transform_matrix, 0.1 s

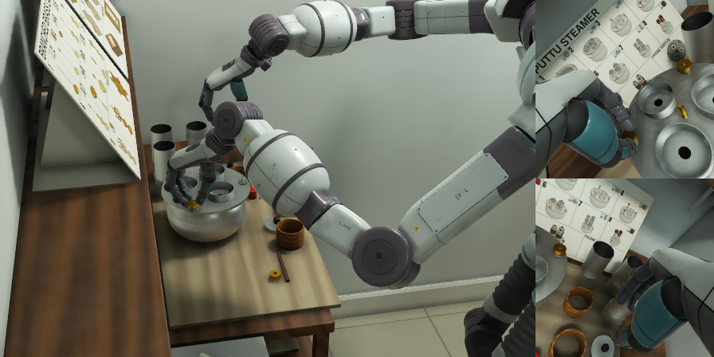R 781 -268 206, -1 0 -100, 100 6 -1, 32, tips 21 31 153, 34 84 155, 9 84 154. L 804 55 158, 0 2 -100, -100 6 1, 11, tips 24 -42 153, 34 -74 154, 9 -74 154. Base. Camera 451 1608 1174, 10 -85 -52, -99 -12 1
right matrix: -0.058 0.998 -0.009 0.781 0.998 0.058 -0.002 -0.268 -0.002 -0.009 -1.000 0.206; gripper: 0.032; thumb: 0.021 0.031 0.153; index: 0.034 0.084 0.155; middle: 0.009 0.084 0.154
left matrix: -0.057 -0.998 -0.004 0.804 -0.998 0.057 0.016 0.055 -0.016 0.005 -1.000 0.158; gripper: 0.011; thumb: 0.024 -0.042 0.153; index: 0.034 -0.074 0.154; middle: 0.009 -0.074 0.154
base: 0.000 0.000 0.000

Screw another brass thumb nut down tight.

right matrix: -0.057 0.998 -0.010 0.782 0.998 0.057 -0.002 -0.269 -0.001 -0.010 -1.000 0.205
left matrix: -0.504 -0.864 -0.002 0.805 -0.864 0.504 0.005 0.057 -0.004 0.005 -1.000 0.155; gripper: 0.009; thumb: 0.021 -0.043 0.153; middle: 0.009 -0.072 0.154
